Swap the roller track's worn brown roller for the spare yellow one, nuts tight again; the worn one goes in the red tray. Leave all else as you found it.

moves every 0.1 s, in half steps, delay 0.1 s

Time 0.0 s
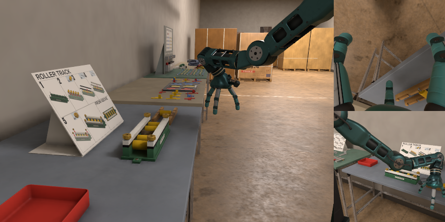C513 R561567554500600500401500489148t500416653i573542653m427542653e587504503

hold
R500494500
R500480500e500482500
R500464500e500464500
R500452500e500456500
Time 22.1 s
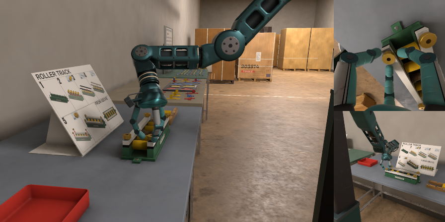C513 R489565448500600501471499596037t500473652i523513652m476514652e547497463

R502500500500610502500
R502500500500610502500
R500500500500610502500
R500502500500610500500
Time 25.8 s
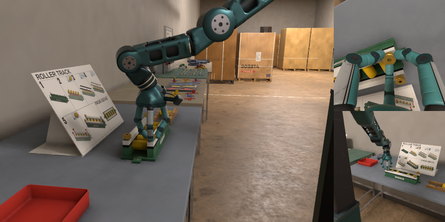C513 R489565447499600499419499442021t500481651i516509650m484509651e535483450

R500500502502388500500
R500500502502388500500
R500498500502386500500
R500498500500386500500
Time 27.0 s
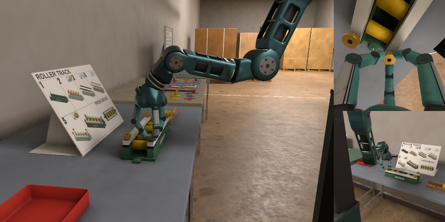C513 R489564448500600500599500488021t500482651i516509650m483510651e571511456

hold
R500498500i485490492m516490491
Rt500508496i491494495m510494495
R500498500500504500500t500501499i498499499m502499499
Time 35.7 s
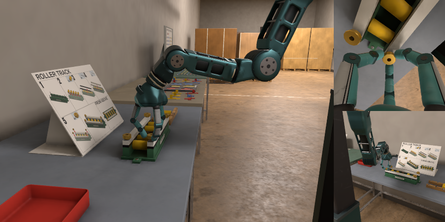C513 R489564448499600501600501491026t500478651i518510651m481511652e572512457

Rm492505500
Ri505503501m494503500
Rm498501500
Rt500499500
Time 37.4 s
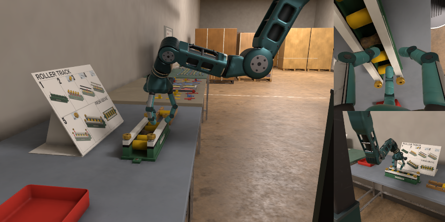C513 R493559478499600499546500411043t500470652i526515652m473515652e567510462

R516500601502596500500
R514500601500594498500
R514500597500590498500
R512500589500584500500
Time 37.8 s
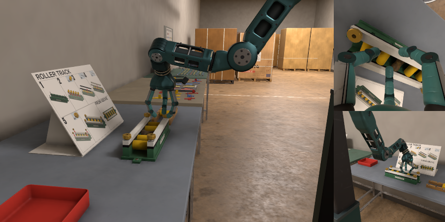C513 R497559500499600500477499403043t500470652i526515652m473515652e558505470

R511508571502572500500
R508516554500558498500
R505524532500536498500
R501526512500514500500
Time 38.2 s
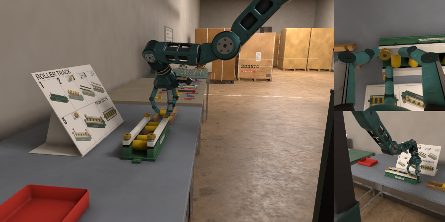C513 R499561515500600500430500429043t500470652i526515652m473515652e549496481

R500518500502528502500
R500506496502560504500
R500500498500580504500
R500500500500586504500
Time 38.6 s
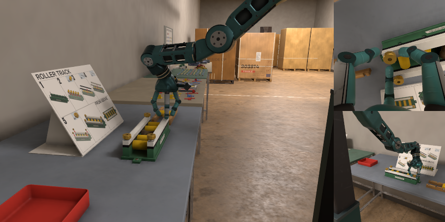C513 R499565517498600501413499451043t500470652i526515652m473515652e545491484

R500500502500588504500
R502500502498586504500
R502498502498562504500
R502498500498528502500
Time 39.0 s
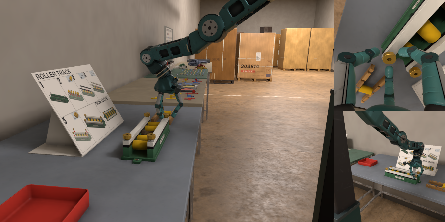C513 R499565517496600502401496513043t500470652i526515652m473515652e540482491

hold
hold
hold
hold
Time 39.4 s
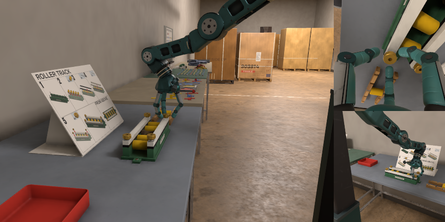C513 R500565517496600502403495525043t500470652i526515652m473515652e540482493

Rt500503500i497498500m503498500
Rt500509500i492496500m508495500
Rt500501500i498499500m502499500
Rt500506498i492495497m508495497
Rt500502500i498499500m502499500
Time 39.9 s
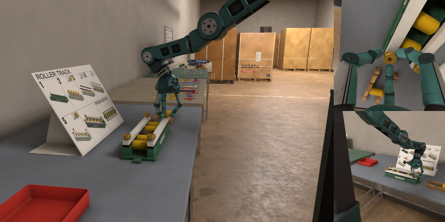C513 R500565517496600502403495525032t500476652i521512652m478513652e540482493

Rt500503501i497498501m503498501
Rt500502501i503501501m501499501
Rt500501500i499499500
Rt500508497i489494495m510494495
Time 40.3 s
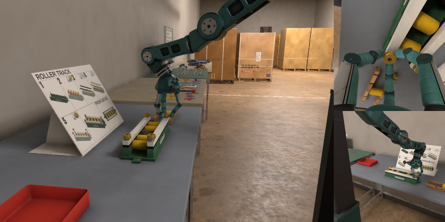C513 R500565517496600502403495525027t500479652i520511652m482511652e540482493

Rt500511495i483490492m514492492
R500500500500488498500t500508497i488493494m510494495
R498498500502450498500t500508496i487492493m512493494
R498498500502414496500t500509496i486492493
R498500500502398496500
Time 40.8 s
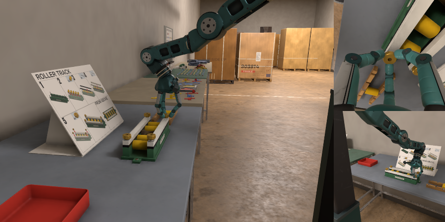C513 R499565517496600502400496509022t500481651i517510652m484509651e540483491

R498500500502396494500t500511495i484491492m514492493
R500500500500396496500t500513494i482490490m516491491
R500500500500396496500t500514493i481489489m517490490
R500500500500396498500
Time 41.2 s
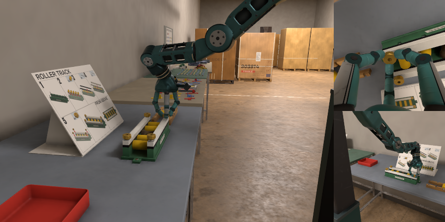C513 R499565517499600500422499438021t500481651i517510652m484509651e546493483

R500500500500398500500
R502500500502398500500
R502500498502396500500
R502500500500396500500
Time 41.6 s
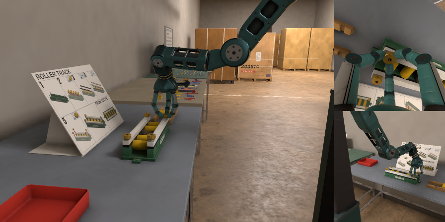C513 R499565517500600499487499401021t500481651i517510652m484509651e559504478

R502500500500398500500
R502500500500398502500
R502500500500408502500
R502500502500448502500
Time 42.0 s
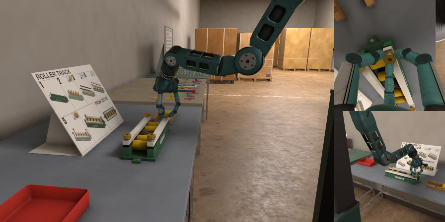C513 R499565517501600500560500420021t500481651i517510651m484509651e570510476

R502500502
R502500502498498500500
hold
hold
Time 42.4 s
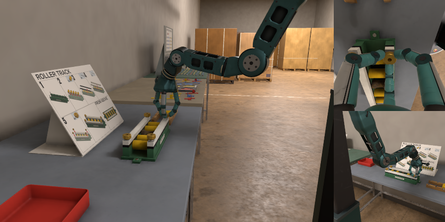C513 R499565517500600500577500436021t500481651i517510651m484509651e572511477

R502500500500506500500t500509496i487493494m512493494
R502500500500510500500t500502499i497498499m503498499
R502500500498518500500t500499500i501500500m499500500
R502500500498530500500t500499500i501501500
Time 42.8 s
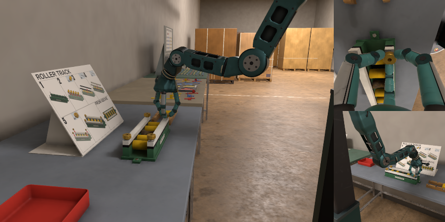C513 R499565517499600501575501434022t500481651i517510652m483510651e572511476

R502502500498562498500t500498500i502501500m499501500
R500502500500592498500t500498500i502501500
R498500500500606498500t500496500i503502500m498501500
R498500500500610500500m498501499
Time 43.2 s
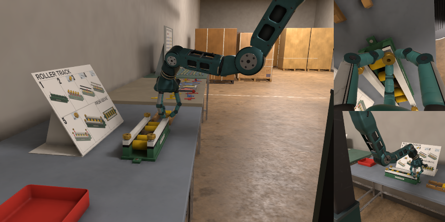C513 R500565517500600499540499408027t500478652i519511652m480511652e568509476

R498500500500610500500t500499500
R498500500500610498500t500499500i502501500m498501500
R498498500500610500500t500498500i502501500m498501501
R500498500500610500500m498501501
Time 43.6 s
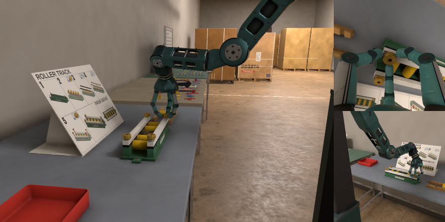C513 R499565517499600500460499408032t500476652i521512652m479512651e555501479

R502500500500610502500t500498501
R500498500500610504500i501501501
R500500500500608504500
R502498502498610506500
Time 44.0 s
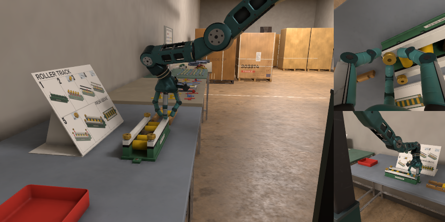C513 R499565517497600501406498466036t500473652i523513652m477513652e543489486

R502498502496610506500
R500500502496610504500
R498498502496610502500
R500500500494610502500
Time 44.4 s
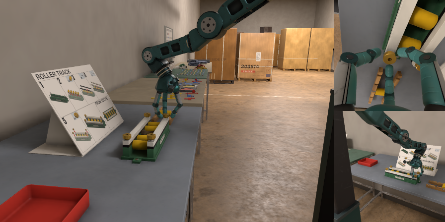C513 R499565517496600503411495545037t500473653i524514653m477513652e540480495

R502500500494610502500
R500500502494610500500
R500500502494610498500
R500502500496610498500
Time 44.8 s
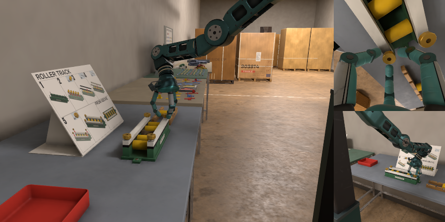C513 R499565517498600502471498596037t500473653i524514653m477513652e548488498

R500502500498608500500
R500502500498610500500
R502500500500610500500
R502500498500610502500
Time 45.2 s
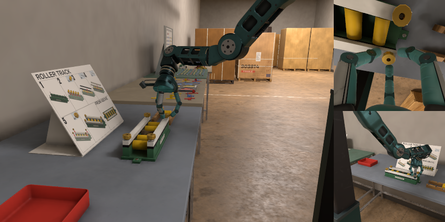C513 R499565517501600500550500586037t500473653i524514653m477513652e560500493

R502500498502610502500
R502502498502608500500
R500502498500608500500
R498500498500602500500
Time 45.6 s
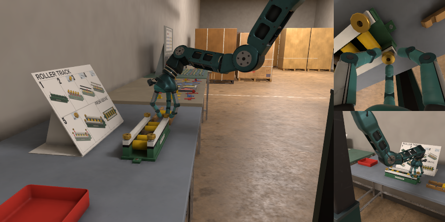C513 R500565517501600500597500523037t500473653i524514653m477513652e571508484

R498498500502564502500
R498500500502524502500
hold
hold
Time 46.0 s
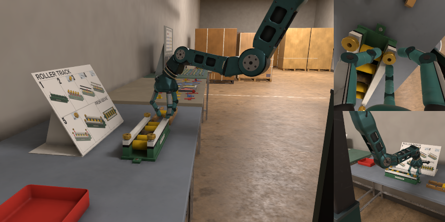C513 R499565517499600500597501474037t500473653i524514653m477513652e574511479

Rt500503500i497498500m501499501
Rt500505500i495497500m503498501
Rt500505500i495497500m504498500
Rt500505500i495497500m505497500
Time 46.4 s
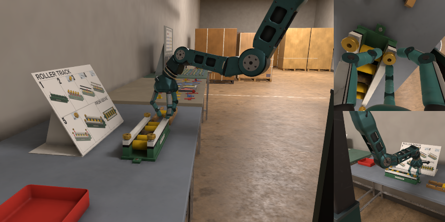C513 R499565517499600500597501474033t500476653i521512653m478513653e573511479

Rt500503499i495497498m505497498
Rt500508497i489494495m511494495
R500500500500494498500t500508496i489494494
R502500500500456498500t500509496i488493494m513493494
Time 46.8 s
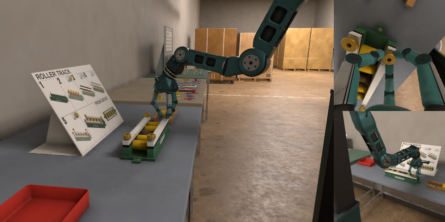C513 R499565517499600500597501474023t500480652i517510652m482510652e573511479

R502498500500416500500t500510496i486492493m514492493
R502500500500394500500t500511495i486492492
R500498502500388500500
R500498500498386500500i487492493
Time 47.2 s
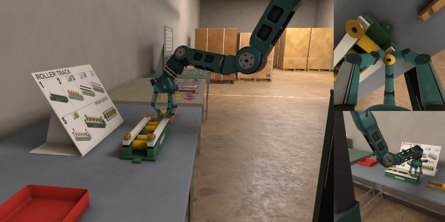C513 R499565517500600501597499525021t500481652i516509652m483510652e571508484

R500498500498386500500
R500498500498386500500
R502498500500388500500
R502498500502388500500
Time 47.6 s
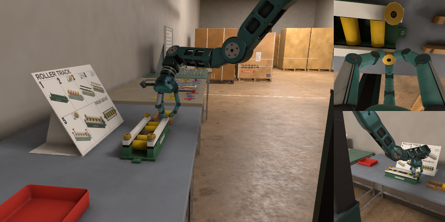C513 R499565517500600501546500589021t500481652i516509652m483510652e560500493

R502498500502386502500
R502498500504388502500
R502498500506388500500
R502498500506388500500
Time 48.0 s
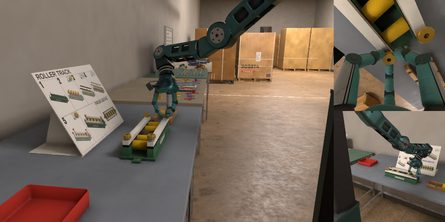C513 R499565517497600502465497594021t500481652i516509652m483510652e548487498

R502498500506386498500
R502498502506388498500
R500500502504388496500
R500500502504388494500
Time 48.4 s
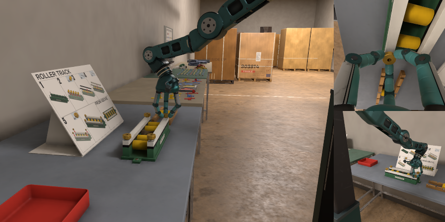C513 R499565517495600502407495537021t500481651i516509652m483510652e540482494

R500500502504386494500
R500500502502388494500
R500500502500388494500
R500500502500388496500
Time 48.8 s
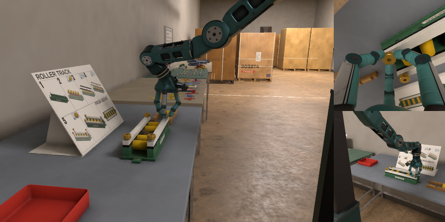C513 R499565517498600500410498456021t500481651i516509652m483510652e544490485

R500500502502388498500
R502500502502386500500
R502500502500388502500
R500500502500388502500t500510496i487491493m512492494
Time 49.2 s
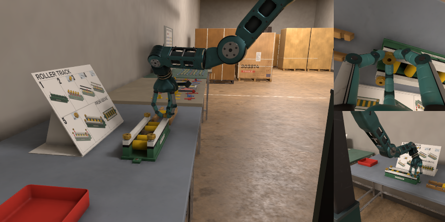C513 R499565517500600500473500404021t500481651i516509652m483510652e556502478

R500500502500388502500i487491493
R502500502500390502500i487491493
R500500502500396502500t500509496i488492493m512492494
R500500502500428502500i489492494m511493494
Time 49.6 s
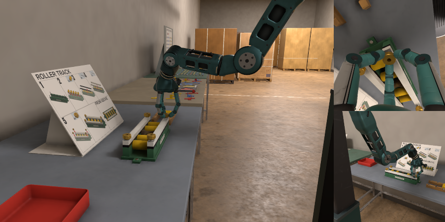C513 R499565517500600500552499415021t500481652i516509652m483510652e569509476

R500500502500470502500t500508496i490492494m510493494
Ri490493495m510493495
Ri491493495m511493495
Rt500507497i491493495m510494495
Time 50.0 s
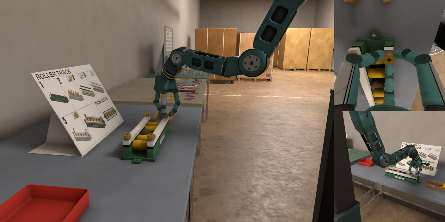C513 R499565517500600501577501436022t500481651i516509652m483510652e572511476

R500500500498504500500t500503499i496497498m504497498
R500500500498508500500t500499500i501500500m499500500
R500500500498516500500t500499500
R500500500498526500500t500498500i501501500m499501500
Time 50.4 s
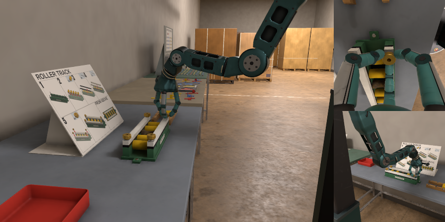C513 R499565517500600501574501433024t500480652i517510652m481511652e572511476

R500502500498556500500t500498500i502501500m499501500
R498502500498588498500t500496500i505503500m497502500
R498500498500606498500t500495500i505503500m496502499
R498500498500610500500m497502500
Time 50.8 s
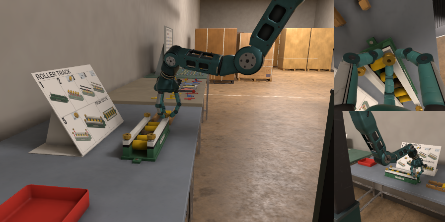C513 R499565517500600499534499406031t500476652i520512652m479512652e568509476

R498500500500610500500i503501500
R498500500500610498500
R500498500500610498500
R500500500500610500500
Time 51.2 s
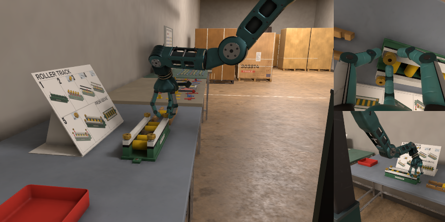C513 R499565517499600500454500411037t500473652i523513652m476514652e555501479

R500500500500610502500
R500498500500610504500
R502498500500610506500
R502498502498610506500
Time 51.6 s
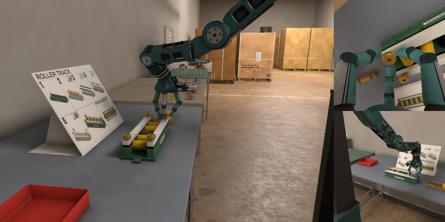C513 R499565517497600501404498472037t500473652i524514652m476514652e543489486

R502498502496610504500
R500498502496610504500
R500500502496610504500
R500500500494610502500
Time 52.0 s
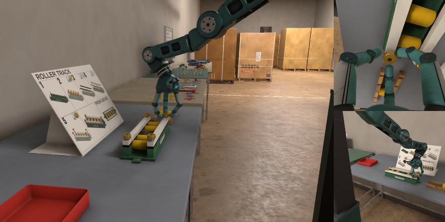C513 R499565517496600503414495551037t500473652i524514652m476514652e540480495

R500500500494610500500
R500500502494610500500
R500502502494610500500
R500502500496610498500
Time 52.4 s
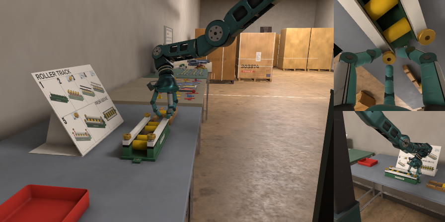C513 R499565517498600501479498598037t500473652i524514652m476514652e548487498

R500500500498610498500
R500500500498610500500
R502502500500610500500
R502502498500610500500
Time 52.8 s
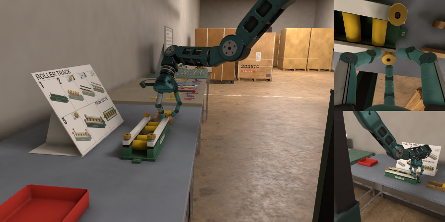C513 R499565517501600500557500582037t500473652i524514652m476514652e560499493

R502500498500610502500
R502500500502610502500
R500500498502610500500
R498500498500606500500
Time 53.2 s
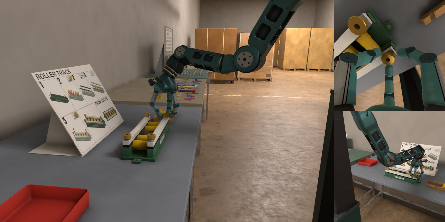C513 R500565517500600500599500515037t500473652i524514652m476514652e571508484

R498500500502574502500
hold
R500502500500506500500
R500500500
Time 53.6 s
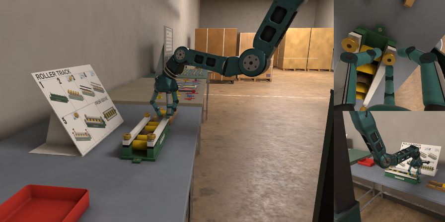C513 R499565517499600500596501472037t500473652i524514652m476514652e574511479

hold
hold
hold
R500500498
R502502496
